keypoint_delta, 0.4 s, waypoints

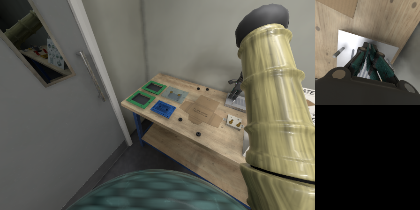R 608 544 656, 0 100 1, 54 -1 84, 7. Base. Camera 596, 0 70 72, 100 0 0

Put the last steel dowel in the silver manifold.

R501500499490499486508499515 B500500500
